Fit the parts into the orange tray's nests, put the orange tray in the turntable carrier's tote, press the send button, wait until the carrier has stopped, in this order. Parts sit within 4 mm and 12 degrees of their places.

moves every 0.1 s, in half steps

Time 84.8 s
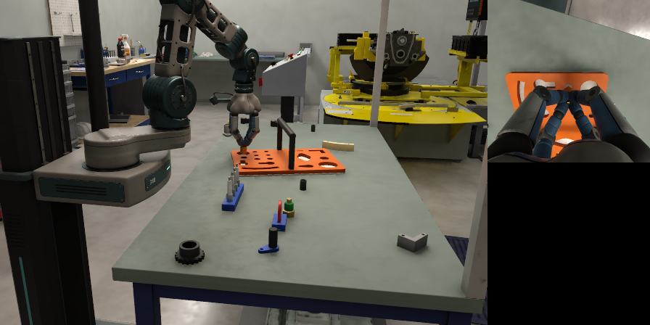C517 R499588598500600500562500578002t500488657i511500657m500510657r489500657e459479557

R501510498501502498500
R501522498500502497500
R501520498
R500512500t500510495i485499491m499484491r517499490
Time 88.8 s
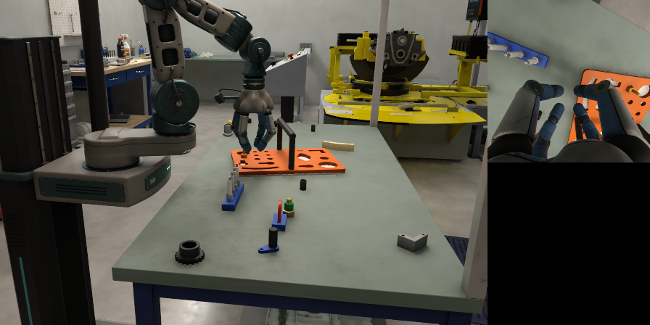C517 R506578550499600501549500587032t500474657i526500658m500526658r475500658e448478529

R516498388499488502500
R516498388499490502500
R518498390499490502500
R519498388499490502500
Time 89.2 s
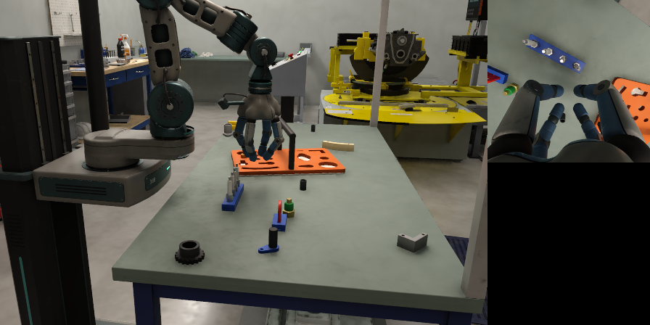C517 R510578526497600501542500591032t500474657i526500658m500526658r475500658e448478521

R517498387499488502500
R516498388499488502500
R516498388499490502500
R516498388499490502500
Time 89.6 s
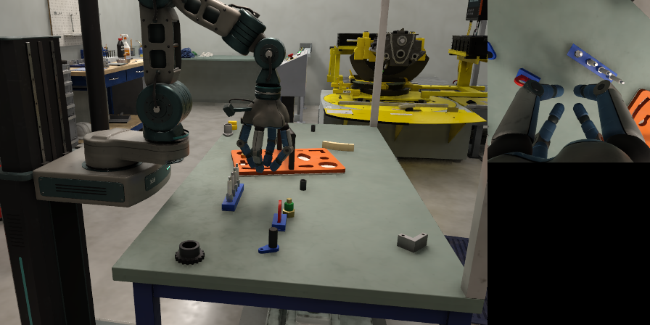C517 R513578503496600501534501594032t500474657i526500658m500526658r475500658e453477512

R517498387499490502500
R519498388499488502500
R518498390499488502500
R516498388499490502500
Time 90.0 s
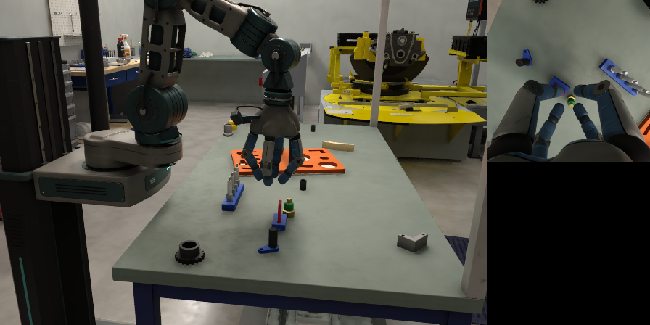C517 R516577479494600500526501597032t500474657i526500658m500526658r475500658e460478502

R516498388498490499500
R515498393498490499500
R514498404499490502500
R511498427499492502500
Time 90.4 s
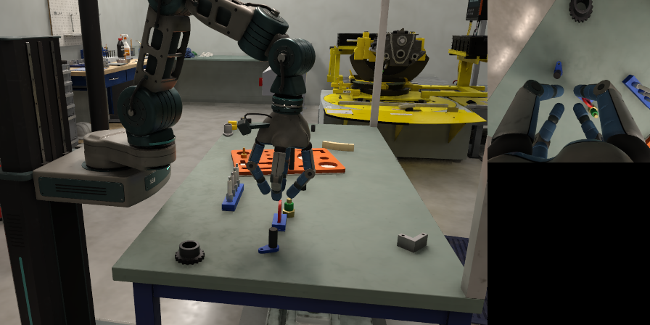C517 R519577458493600500519501598032t500474657i526500658m500526658r475500658e466481490

R509500453
R503500477498498499500
hold
R500500500
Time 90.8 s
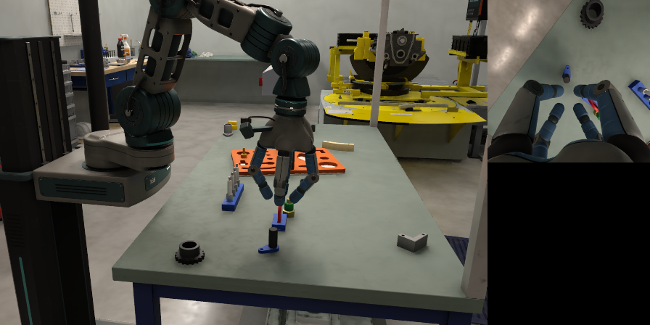C517 R520577453493600500517501598032t500474657i526500658m500526658r475500658e468482487

hold
hold
R497514498500504500500
R492530491500510500500
R484552485500516500500
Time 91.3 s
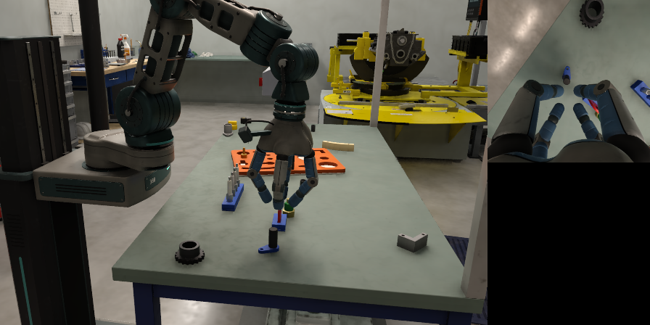C517 R519580453493600500521502598032t500474657i526500658m500526658r475500658e469483486

R484564482500518500500
R487566487500514500500
R493560492
R497548498
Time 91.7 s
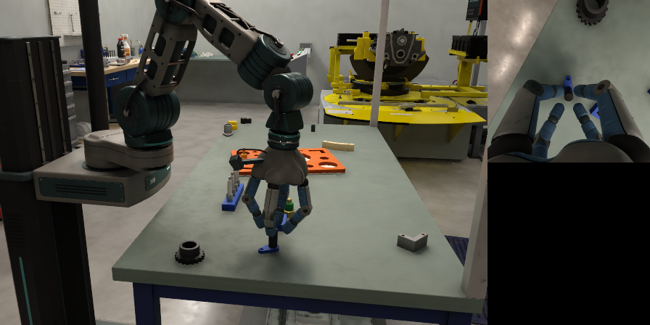C517 R517593450493600501530501596032t500474657i526500658m500526658r475500658e473486482

R500536500
R499520502
hold
R500500500
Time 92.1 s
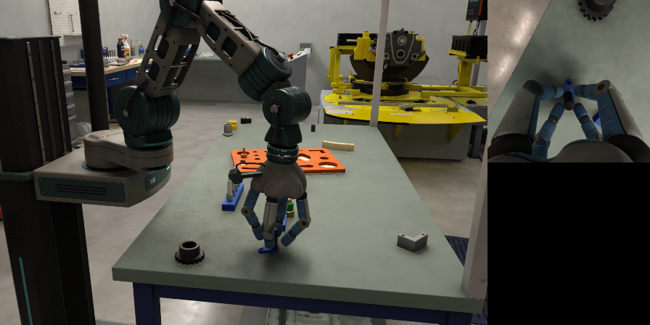C517 R516598450493600501529502596032t500474657i526500658m500526658r475500658e475487480

hold
hold
Rt500504500i495500500m500494500r505500500
hold
Rt500504500i495500500r505500500
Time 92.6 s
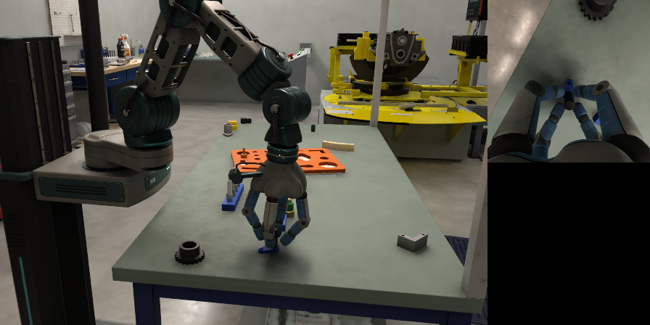C517 R516598450493600500529502596026t500477657i523500658m500522658r477500658e475487480

Rt500505500i494500500m500494500r505500500
Ri495500500m500494500r505500500
Rt500505500i494500500m500494500r505500500
Rt500505500i494500500m500494500r506500500
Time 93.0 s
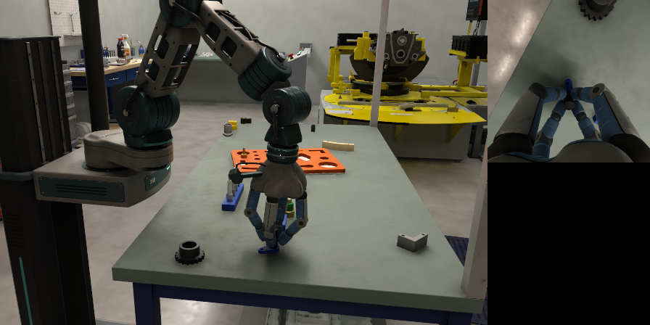C517 R517598450493600500529502596016t500482657i518500658m500517658r482500658e475487480

Rt500502499i496500498m500495498r504500498
R500500500t500507496i487500493m500487492r512500493
Rt500512492i479500487m500479486r520500487
Rt500514492i477500486m500477485r523500486
